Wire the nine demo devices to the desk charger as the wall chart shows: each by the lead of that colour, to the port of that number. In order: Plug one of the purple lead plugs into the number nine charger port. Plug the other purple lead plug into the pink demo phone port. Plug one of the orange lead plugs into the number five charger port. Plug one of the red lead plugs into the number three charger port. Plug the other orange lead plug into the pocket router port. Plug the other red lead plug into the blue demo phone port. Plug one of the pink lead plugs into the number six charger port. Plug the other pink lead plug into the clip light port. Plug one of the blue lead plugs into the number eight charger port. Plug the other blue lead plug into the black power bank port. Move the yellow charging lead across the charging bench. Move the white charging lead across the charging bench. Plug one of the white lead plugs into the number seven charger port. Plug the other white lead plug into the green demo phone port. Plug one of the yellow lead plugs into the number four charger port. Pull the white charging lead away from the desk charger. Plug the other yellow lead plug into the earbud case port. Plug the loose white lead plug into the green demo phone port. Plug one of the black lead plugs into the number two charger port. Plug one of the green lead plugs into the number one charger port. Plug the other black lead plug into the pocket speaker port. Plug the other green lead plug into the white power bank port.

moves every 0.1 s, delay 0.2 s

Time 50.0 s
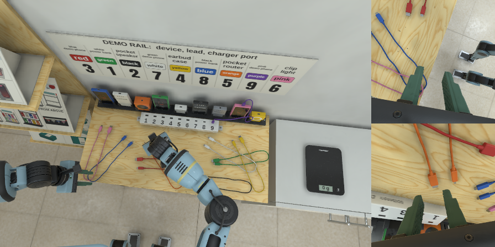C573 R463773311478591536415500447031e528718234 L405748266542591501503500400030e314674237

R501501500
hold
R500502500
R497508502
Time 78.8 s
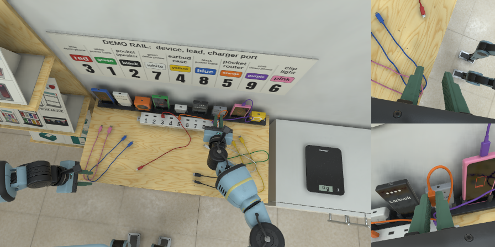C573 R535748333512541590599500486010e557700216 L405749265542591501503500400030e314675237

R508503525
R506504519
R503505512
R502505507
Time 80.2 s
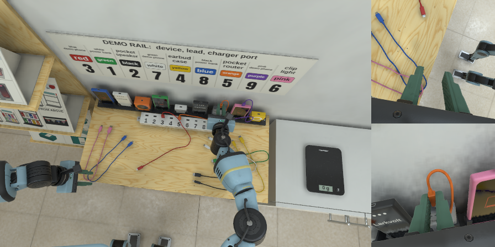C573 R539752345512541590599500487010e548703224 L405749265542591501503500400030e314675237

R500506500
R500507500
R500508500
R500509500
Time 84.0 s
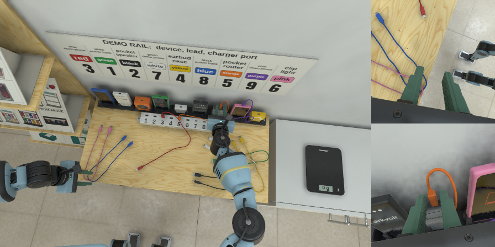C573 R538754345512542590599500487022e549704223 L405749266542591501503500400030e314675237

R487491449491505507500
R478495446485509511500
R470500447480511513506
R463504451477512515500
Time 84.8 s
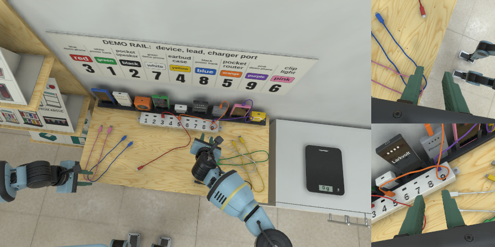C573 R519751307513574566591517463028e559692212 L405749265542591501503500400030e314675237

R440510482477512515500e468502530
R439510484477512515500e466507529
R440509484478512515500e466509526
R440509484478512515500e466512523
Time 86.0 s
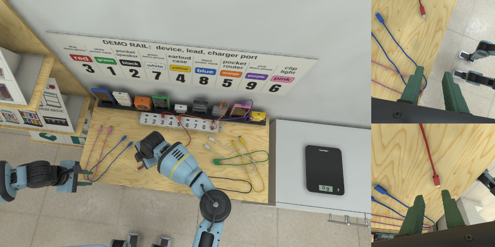C573 R449770285464592482547501412028e521708239 L405749265542591501503500400030e314674237

R500504500
hold
hold
R498504496
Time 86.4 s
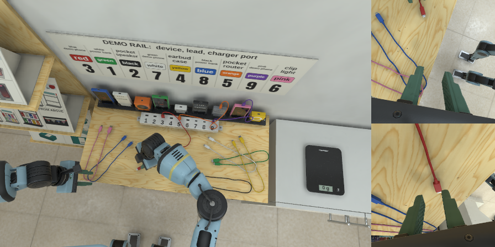C573 R448776284463591481546500411028e520712239 L405749265542591501503500400030e314674237

R496508492500499501500
R497512491
R497514494500499500500
R498514496e497504501
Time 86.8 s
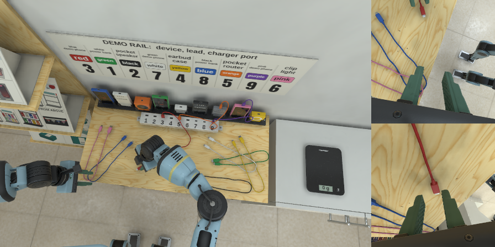C573 R447779282462591480547500412028e521714238 L405749265542591501503500400030e314674237

R499511499
R500507500
R499505500
hold
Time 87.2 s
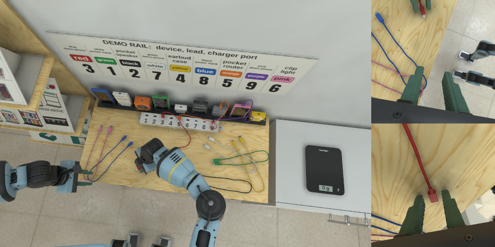C573 R446784281463591480547500412028e520716238 L405749265542591501503500400030e314675237

hold
R500501500500500500472
hold
hold
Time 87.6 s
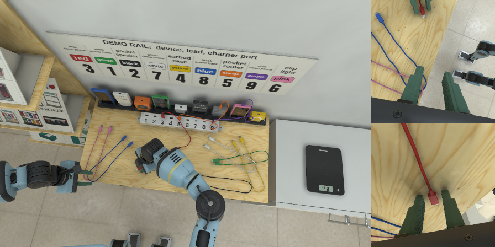C573 R446784281463591480547500412028e519716238 L405749265542591501503500400030e314675237

R500501499
R500499499
R500487499500499500500
R500474501502497498500
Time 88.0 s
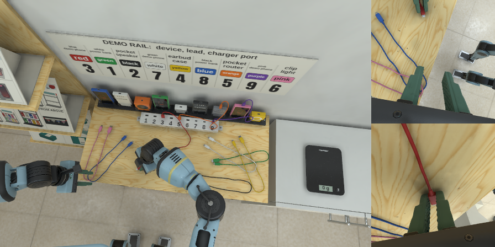C573 R446784281463591480547500412011e520716238 L405749265542591501503500400030e314675237

R502467503510491493500
R504466504518485488500e502463505
R503465508522482486500e498459505
R500466512523482486500e493462505
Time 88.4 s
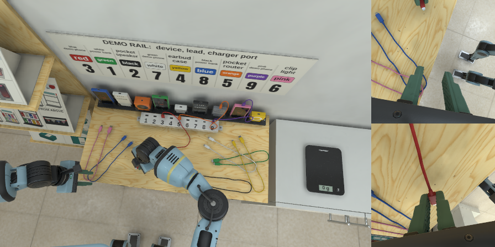C573 R447773282471595487556506417011e521710239 L405749265542591501503500400030e314675237

R497468519524483485500
R494470526524484485500
R492474531524484485500
R490478534525485485500
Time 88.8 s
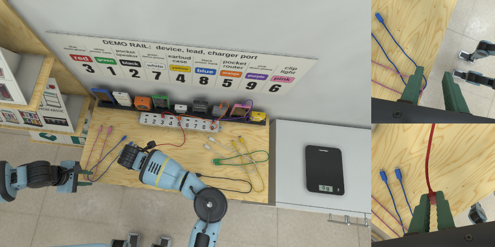C573 R447758288493598518578516440011e518693241 L405749265542591501503500400030e314675237

R488479536526486485500e474480502
R487478537526487486500
R487477537527488486500
R488478536527489486500
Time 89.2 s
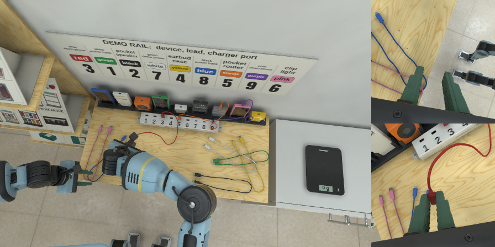C573 R442748304507584553593514465011e507683243 L405749265542591501503500400030e314675237

R489478532525491488500
R490482527521493490500
R492486520516495493500
R495490514512496495500
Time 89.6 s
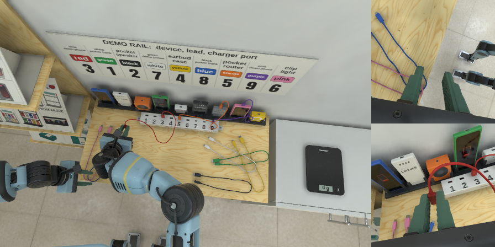C573 R437738318512557582599504483011e497679243 L405749265542591501503500400030e314675237

R497495507
R500499502502500500500
hold
R500500500500500500500
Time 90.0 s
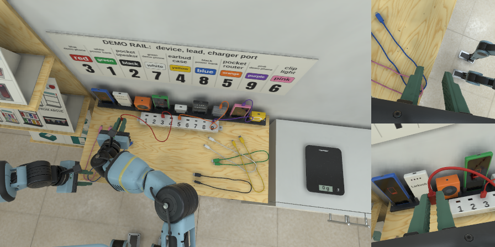C573 R435734323511544589599500488011e493680243 L405749265542591501503500400030e314675237

R500500500
hold
hold
hold
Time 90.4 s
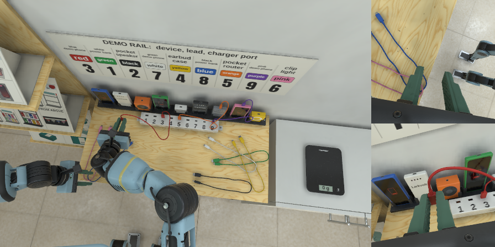C573 R435734323511543590599500488011e493680243 L405749265542591501503500400030e314675237

hold
hold
hold
hold
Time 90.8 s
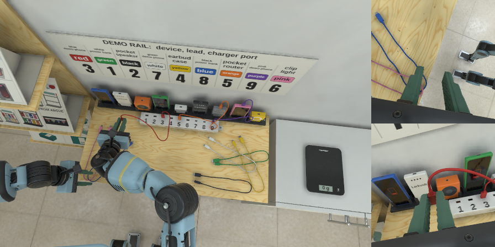C573 R435734323511543590599500488011e493680243 L405749265542591501503500400030e314675237

hold
hold
hold
hold
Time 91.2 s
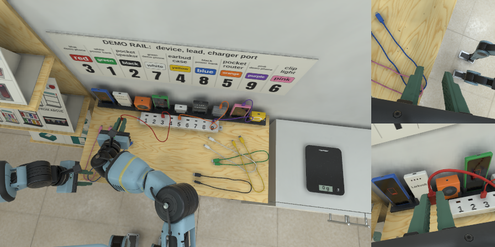C573 R435734323511543589599500488011e493680243 L405749265542591501503500400030e314675237

hold
B501502500
B502508500
B504514499
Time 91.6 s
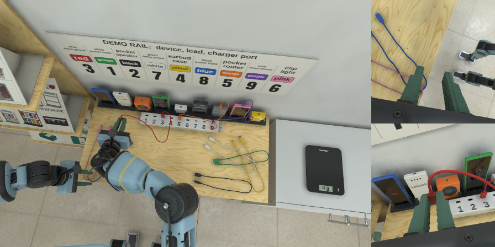C573 R435734323511543590599500488011e493680243 L405749265542591501503500400030e314675237

B506520499
B508525499
B510529498
B510532498
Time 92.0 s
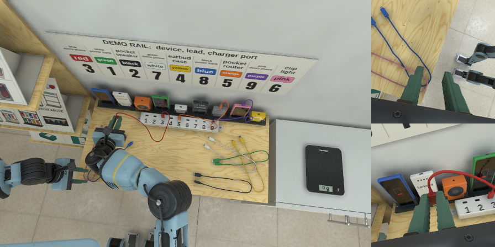C573 R427734327511543589599500488011e485680247 L397749269542591501503500400030e306675241

B510533498
B511534498
B511533498
B510532498
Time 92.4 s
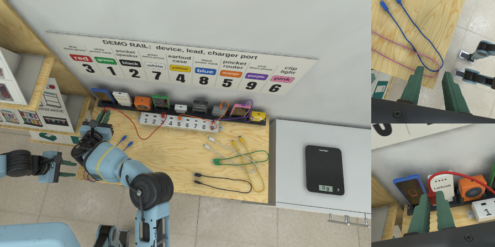C573 R416734333511543589599500487011e475680251 L385749275542591501502500400030e296675247

B509529498
B508525499
B507520499
B505515499
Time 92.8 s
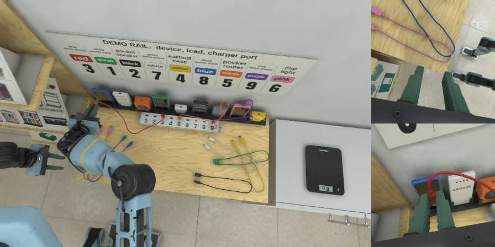C573 R402734339512543589599500487011e460680259 L371749282542591501501500400030e281675255

B503509500
hold
hold
hold
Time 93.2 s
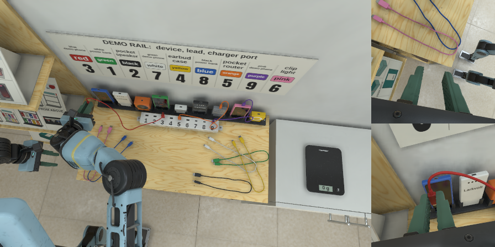C573 R398734342512543589599500487011e456680261 L367749284542591501501500400030e277675257

hold
hold
hold
hold
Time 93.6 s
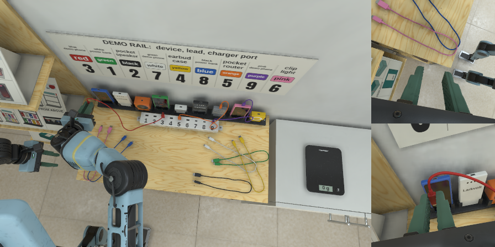C573 R399734341512543589599500487011e456680261 L368749284542591501501500400030e277675257

hold
hold
R500496512501500500500
R500493524502500500500
R500498525503499500500
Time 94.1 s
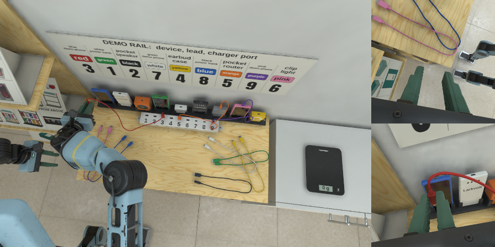C573 R399734341512543589599500487011e456680261 L368749284542591501501500400030e277675257

R500504518
R501504510
hold
R500500500
